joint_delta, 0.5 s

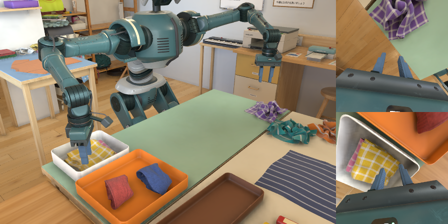R joints 52 96 -67 84 -84 78 -58, 318 -612 60, -4 3 -100, 72 -69 -5, 38. L joints 114 54 -123 100 103 -75 -11, 468 295 119, -1 0 -100, -77 -63 1, 35. Torso joints 293. Base. Camera 1028 -982 565, -62 66 -42, 73 69 -1

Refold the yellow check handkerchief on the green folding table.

R505557505581503486533500 B500500500
